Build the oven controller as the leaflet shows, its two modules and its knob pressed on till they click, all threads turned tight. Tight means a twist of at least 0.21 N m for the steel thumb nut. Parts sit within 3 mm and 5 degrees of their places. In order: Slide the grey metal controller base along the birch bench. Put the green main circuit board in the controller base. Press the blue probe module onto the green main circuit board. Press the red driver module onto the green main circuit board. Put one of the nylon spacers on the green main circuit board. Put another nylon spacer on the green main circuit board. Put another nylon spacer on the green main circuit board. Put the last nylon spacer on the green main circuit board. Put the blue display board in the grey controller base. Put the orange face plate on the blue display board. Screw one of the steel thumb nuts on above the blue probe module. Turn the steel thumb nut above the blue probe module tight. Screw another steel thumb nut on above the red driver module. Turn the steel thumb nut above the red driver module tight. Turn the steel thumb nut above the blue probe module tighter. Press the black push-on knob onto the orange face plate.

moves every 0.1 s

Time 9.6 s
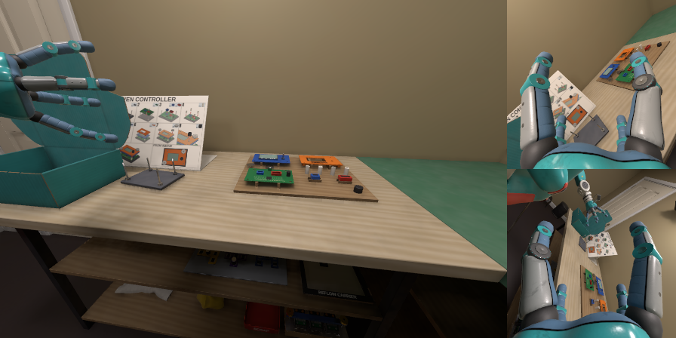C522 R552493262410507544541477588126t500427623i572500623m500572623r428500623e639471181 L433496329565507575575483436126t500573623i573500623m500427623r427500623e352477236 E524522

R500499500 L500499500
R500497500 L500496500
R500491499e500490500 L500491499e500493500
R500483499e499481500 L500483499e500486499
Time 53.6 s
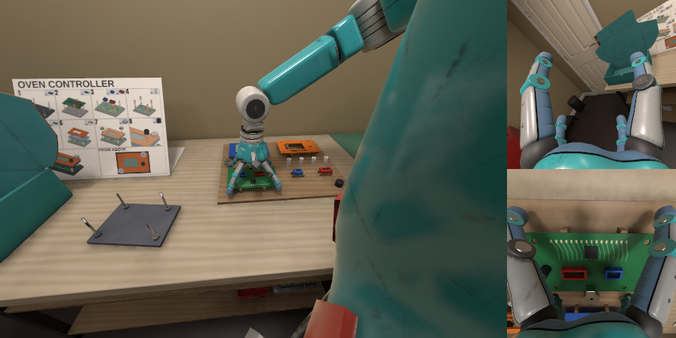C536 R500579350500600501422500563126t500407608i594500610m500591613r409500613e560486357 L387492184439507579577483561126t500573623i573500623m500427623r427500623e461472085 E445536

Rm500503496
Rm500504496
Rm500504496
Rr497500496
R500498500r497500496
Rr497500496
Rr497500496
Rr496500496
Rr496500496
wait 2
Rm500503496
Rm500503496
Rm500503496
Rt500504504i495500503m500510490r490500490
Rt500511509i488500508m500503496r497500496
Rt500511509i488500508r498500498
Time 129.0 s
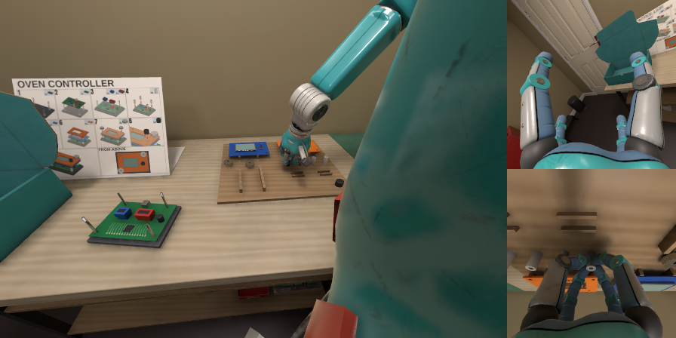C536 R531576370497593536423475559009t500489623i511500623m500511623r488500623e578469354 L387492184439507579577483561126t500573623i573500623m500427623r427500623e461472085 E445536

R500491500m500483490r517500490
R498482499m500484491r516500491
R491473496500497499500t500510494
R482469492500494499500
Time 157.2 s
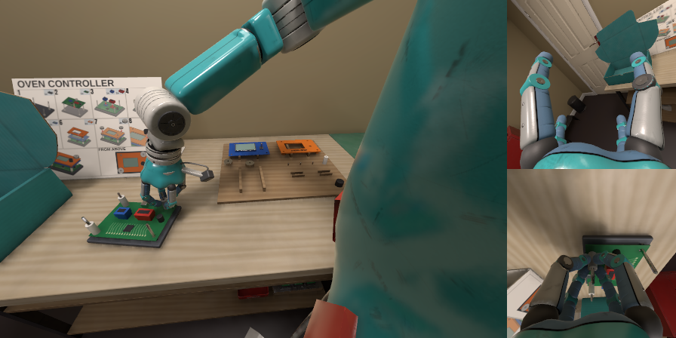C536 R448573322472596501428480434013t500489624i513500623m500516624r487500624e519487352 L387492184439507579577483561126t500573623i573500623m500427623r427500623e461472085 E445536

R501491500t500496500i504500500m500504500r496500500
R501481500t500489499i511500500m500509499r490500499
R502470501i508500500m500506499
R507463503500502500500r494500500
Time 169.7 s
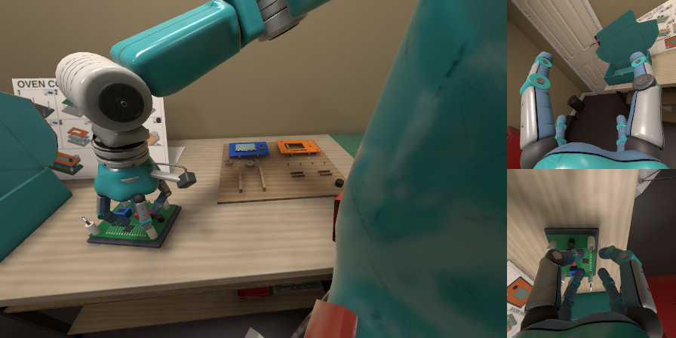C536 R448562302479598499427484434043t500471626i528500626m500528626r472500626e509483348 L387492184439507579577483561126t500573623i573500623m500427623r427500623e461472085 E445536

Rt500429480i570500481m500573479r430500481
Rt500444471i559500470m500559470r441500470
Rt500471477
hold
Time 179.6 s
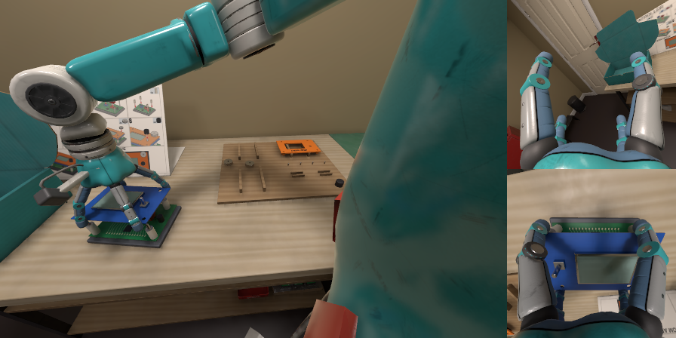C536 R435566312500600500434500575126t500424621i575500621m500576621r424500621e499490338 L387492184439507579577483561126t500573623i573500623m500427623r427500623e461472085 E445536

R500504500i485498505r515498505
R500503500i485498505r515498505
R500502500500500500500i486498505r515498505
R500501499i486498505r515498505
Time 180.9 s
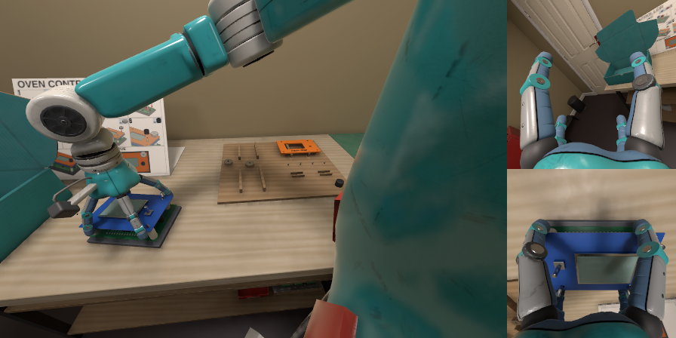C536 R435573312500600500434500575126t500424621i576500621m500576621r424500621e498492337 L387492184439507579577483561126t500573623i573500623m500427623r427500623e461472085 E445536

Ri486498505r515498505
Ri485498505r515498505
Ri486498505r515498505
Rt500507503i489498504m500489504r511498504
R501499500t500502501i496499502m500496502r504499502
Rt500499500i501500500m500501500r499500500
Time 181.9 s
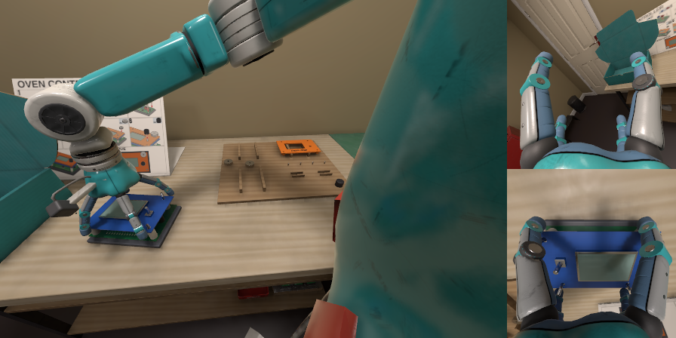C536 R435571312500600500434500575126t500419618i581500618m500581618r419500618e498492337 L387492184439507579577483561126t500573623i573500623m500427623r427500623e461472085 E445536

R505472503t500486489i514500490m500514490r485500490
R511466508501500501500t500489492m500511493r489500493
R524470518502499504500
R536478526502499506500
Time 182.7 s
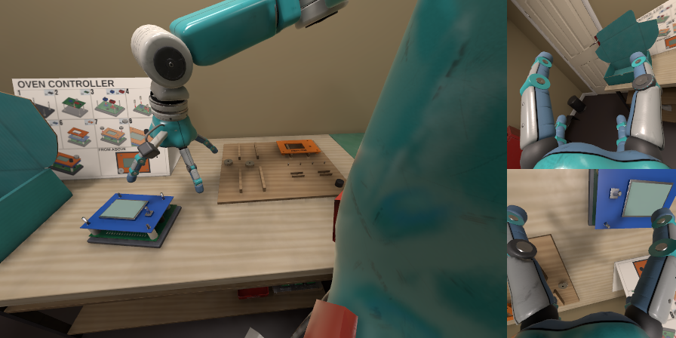C536 R460554332481598511434479572126t500406608i591500611m500594610r406500610e528478356 L387492184439507579577483561126t500573623i573500623m500427623r427500623e461472085 E445536

R544495532508499506500
R543496532507499503500
R542497533506498500500
R542498533505498497500
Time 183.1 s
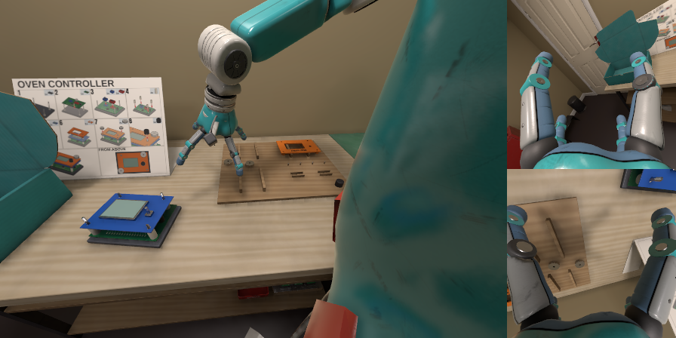C536 R479553347478595521433469568126t500406608i591500611m500594610r406500610e549472359 L387492184439507579577483561126t500573623i573500623m500427623r427500623e461472085 E445536

R542499533504499496500
R542500532503499496500e534481495
R542500533503499496500e531482493
R541500533503499496500e530485492
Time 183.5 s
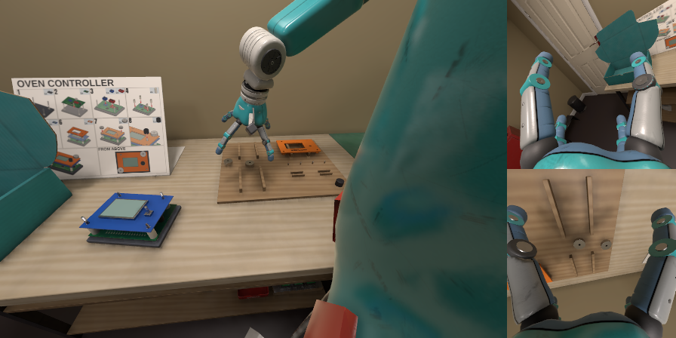C536 R497553361483595525430470565126t500406608i591500611m500594610r406500610e565463357 L387491184439507579577483561126t500573623i573500623m500427623r427500623e461471085 E445536

R542501533502499495500e528486491
R542502534501499494500e522486492
R542504533497499493500
R541505533494498493500
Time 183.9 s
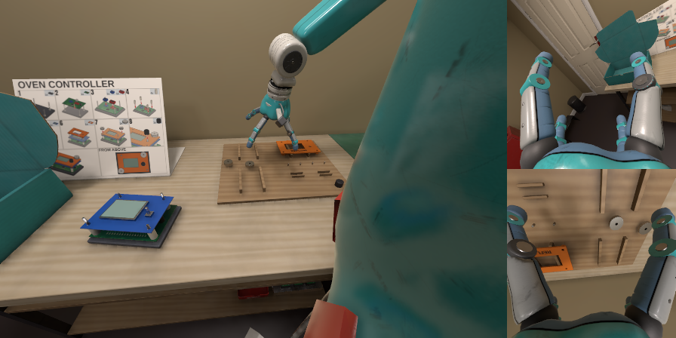C536 R513555374490596524427476564126t500406608i591500611m500594610r406500610e575458354 L387492184439507579577483561126t500573623i573500623m500427623r427500623e461472085 E445536

R542507534491498493500
R541508534489498494500
R540511533489498496500
R539514531489498497500
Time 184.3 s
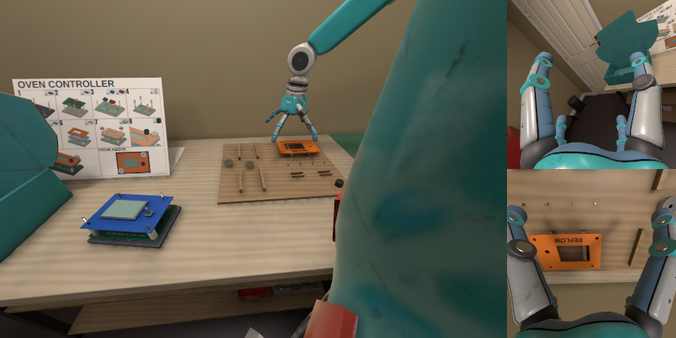C536 R534560390498600507424494565126t500406608i591500611m500594610r406500610e578458353 L387492184439507579577483561126t500573623i573500623m500427623r427500623e461472085 E445536

R533518527492499498500
R525520521495499499500
R515518512
R506514504
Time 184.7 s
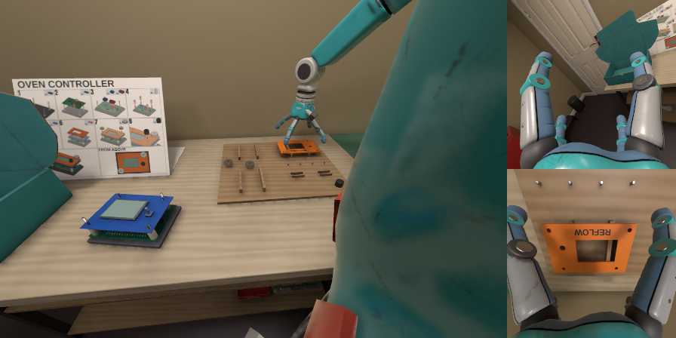C536 R543568397500600500423500564126t500406608i591500611m500594610r406500610e576465354 L387492184439507579577483561126t500573623i573500623m500427623r427500623e461472085 E445536

R501508500
R501502500
hold
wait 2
R500500499499499500500
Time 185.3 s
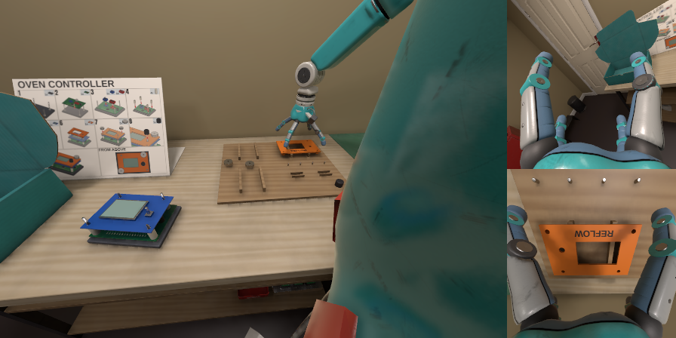C536 R543570397500600500423499564126t500406608i591500611m500594610r406500610e575466355 L387492184439507579577483561126t500573623i573500623m500427623r427500623e461472085 E445536

R501503499
R501506498500499499500
R501509499500499499500
R500513499
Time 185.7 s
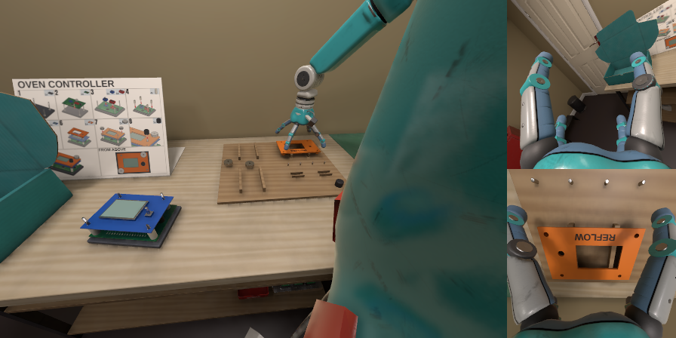C536 R544573396501600500422501563126t500406608i591500611m500594610r406500610e574468355 L387492184439507579577483561126t500573623i573500623m500427623r427500623e461472085 E445536

R500515500e492510503
R500514500
R500509500
R501504500
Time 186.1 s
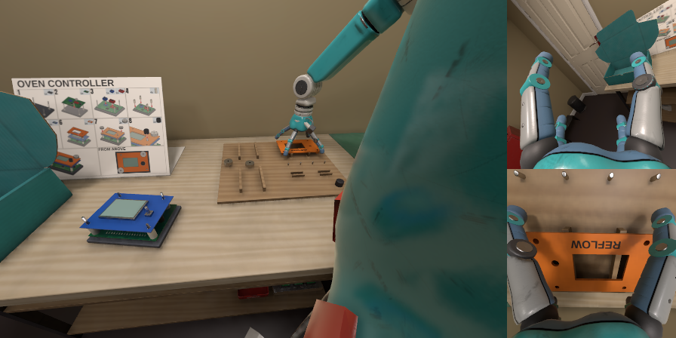C536 R543578396501600499422501563126t500406608i591500611m500594610r406500610e572472356 L387492184439507579577483561126t500573623i573500623m500427623r427500623e461472085 E445536

R501500500
hold
hold
R500499500t500504503i496500503m500497502r503500502
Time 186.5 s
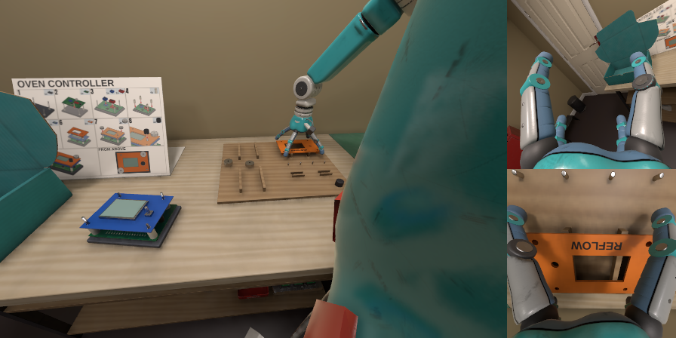C536 R544579396501600499422501563126t500406608i591500611m500594610r406500610e572472356 L387492184439507579577483561126t500573623i573500623m500427623r427500623e461472085 E445536

Rt500512509i488500508m500489507r511500507
Rt500512509m500489507r511500507
Rt500511508i488500508m500490506r510500506
Rt500511507i489500507m500488508r512500508
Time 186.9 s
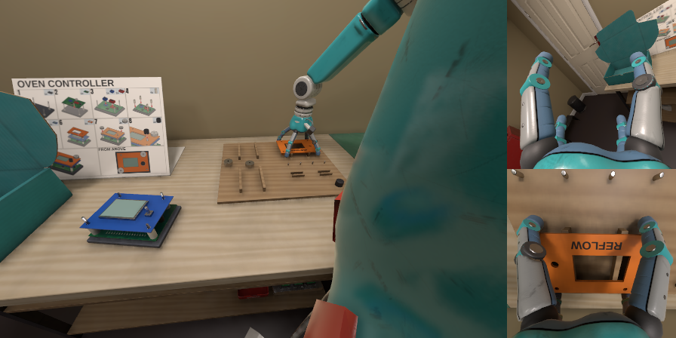C536 R544579396501600499422501563126t500418618i580500619m500584616r416500616e572472356 L387492184439507579577483561126t500573623i573500623m500427623r427500623e461472085 E445536

Rt500511506i489500505m500489507r511500507
Rt500509503i499500500m500497501r511500505
Rt500500499i493500502m500494502r505500501
Rt500503501i485500505m500487505r511500504
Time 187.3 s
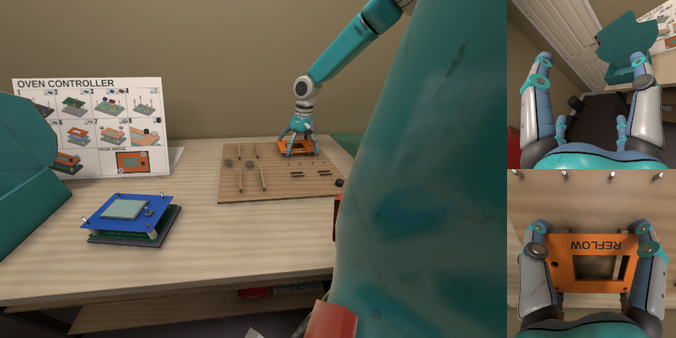C536 R543579396501600500422501563126t500423620i576500621m500580619r422500620e572472356 L387492184439507579577483561126t500573623i573500623m500427623r427500623e461472085 E445536

Rt500508503i478500507m500480507r517500506
Ri480500507m500482507r516500506
Rt500509503i481500506
Rm500483506
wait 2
R501499500
R501496500
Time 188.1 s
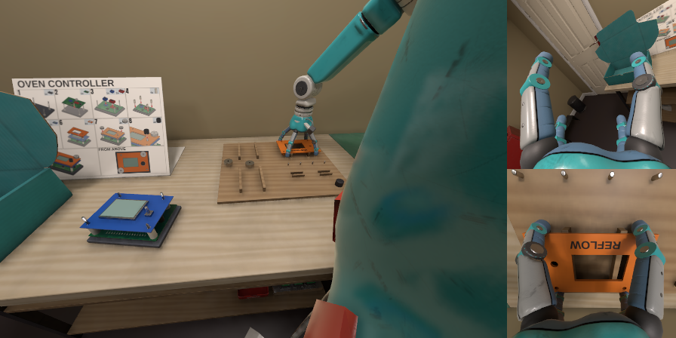C536 R543578396500600500422500563126t500425621i574500622m500578620r423500620e572472356 L387492184439507579577483561126t500573623i573500623m500427623r427500623e461472085 E445536

R500490500
R499482500
R495472496501500501500
R489466491502500501500
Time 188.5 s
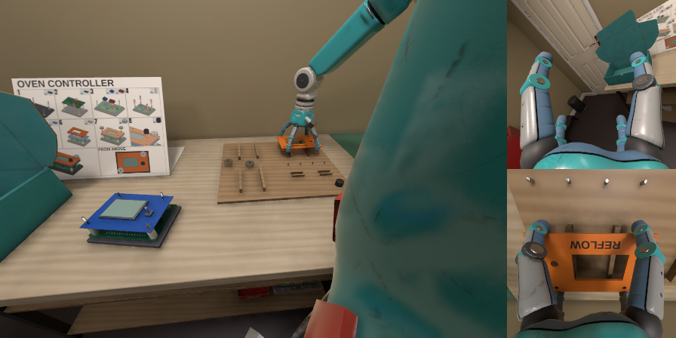C536 R543573396500600500422501563126t500425621i574500622m500578620r423500620e574467355 L387492184439507579577483561126t500573623i573500623m500427623r427500623e461472085 E445536

R477468482505501501500
R466474473508502501500
R461480469510502503500
R460485468511501504500
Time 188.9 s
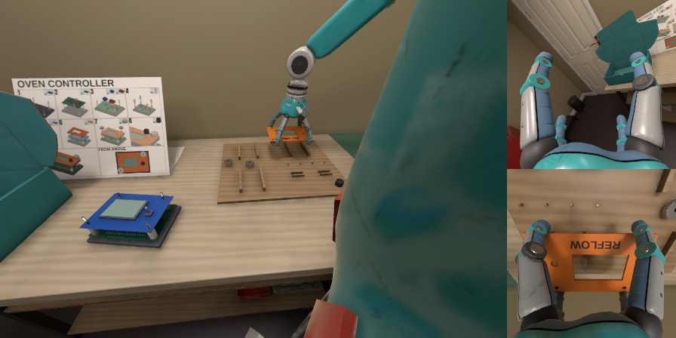C536 R530560386498599511423491564126t500425621i574500622m500578620r423500620e578459353 L387492184439507579577483561126t500573623i573500623m500427623r427500623e461472085 E445536

R459488467510501506500
R458490467509502507500r514500505
R459492467507502507500e486506506
R459492468504502507500e479506508
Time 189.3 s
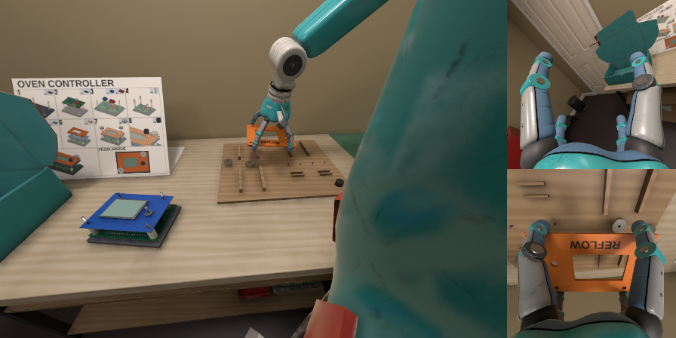C536 R511556372489596525426476563126t500425621i574500622m500578620r423500620e574459354 L387491184439507579577483561126t500573623i573500623m500427623r427500623e461472085 E445536

R458493468500502506500e478511508
R458495468498502505500e474514508
R459496468497501505500e472513508
R458494469497501505500
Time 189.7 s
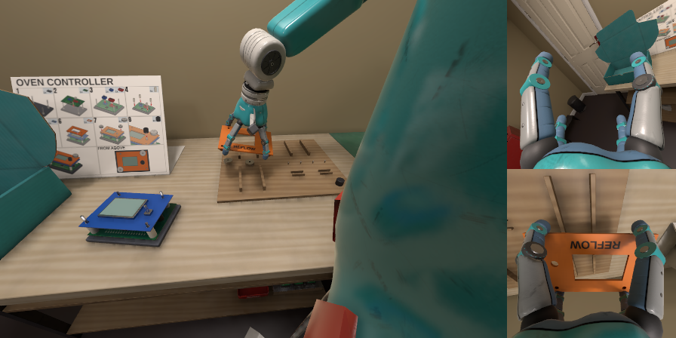C536 R493554358482595524430470565126t500425621i574500622m500578620r423500620e563464358 L387491184439507579577483561126t500573623i573500623m500427623r427500623e461471085 E445536

R459497468496501504500
R458499467496501504500
R458498468496501503500
R458498469494502501500e457512499
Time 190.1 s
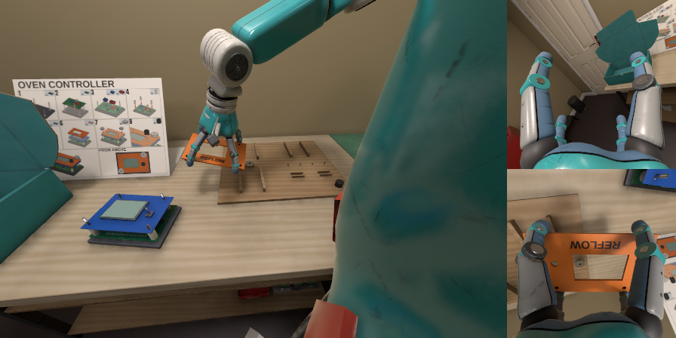C536 R475554344477595519433470568126t500425621i574500622m500578620r423500620e547472359 L387492184439507579577483561126t500573623i573500623m500427623r427500623e461472085 E445536

R458499468493502498500
R457500468492501495500
R457501468492501492500
R458502469492501491500
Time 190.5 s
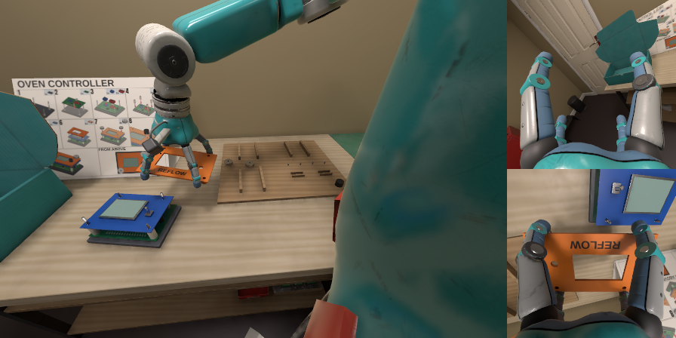C536 R456554330484598508433483572126t500425621i574500622m500578620r423500620e525477356 L387492184439507579577483561126t500573623i573500623m500427623r427500623e461472085 E445536

R458503469493501490500
R458504469494501490500
R463507472497501493500t500509503i481501505m501484505r513501504e454509471
R470510477498501496500i481501505m501484505
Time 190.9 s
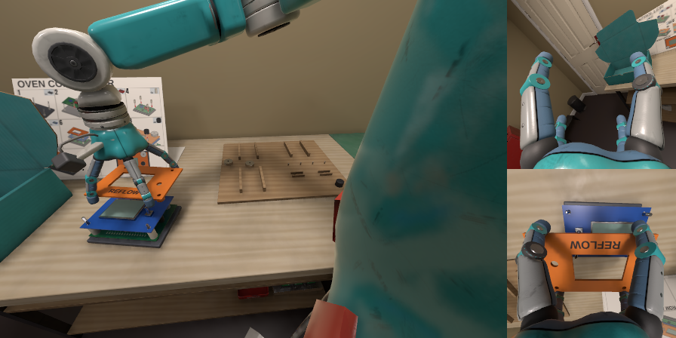C536 R439557317498600500433499574126t500425621i574500622m500578620r423500620e503482344 L387492184439507579577483561126t500573623i573500623m500427623r427500623e461472085 E445536

R482511486i481501505m501484505
R492511494i482501505m501484506r513501505
R498506499501500500500
R500501500
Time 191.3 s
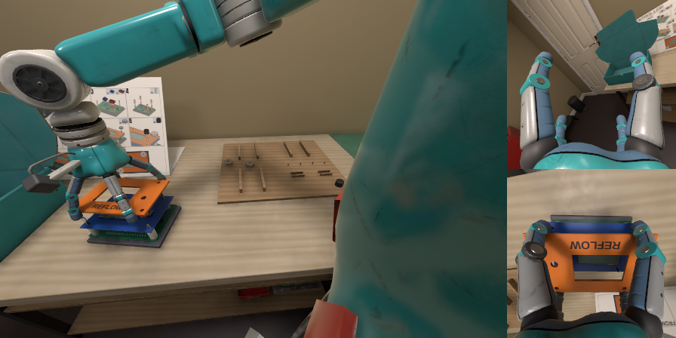C536 R434562313500600499433501575126t500426621i573500622m500578619r423500620e497485339 L387492184439507579577483561126t500573623i573500623m500427623r427500623e461472084 E445536

hold
hold
hold
R500501499
R500504497500501500500i482501505m501483506r514501505
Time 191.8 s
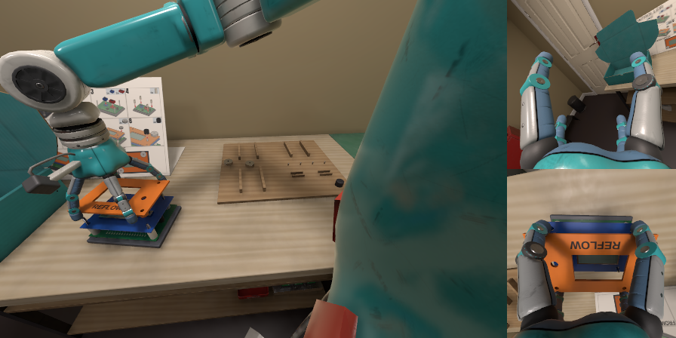C536 R433562313500600499433500575126t500426621i573500622m500578619r423500620e497486339 L387492184439507579577483561126t500573623i573500623m500427623r427500623e461472085 E445536

R500505497i482501505m501483506r514501505
R499504498i482501505m501483506r514501505
R500504499i482501505m501483506r514501505
R500504499i482502505m501483506r514501505
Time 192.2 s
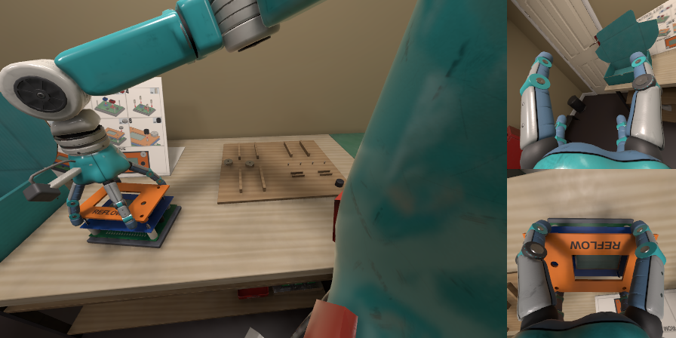C536 R433565312500600499434501575126t500426621i573500622m500578619r423500620e497487338 L387492184439507579577483561126t500573623i573500623m500427623r427500623e461472085 E445536

R500504499i482502505m501483506r514501505
R501503500i482502505r514502505
R501501500i482502505r514502505
Ri482502505r514502505
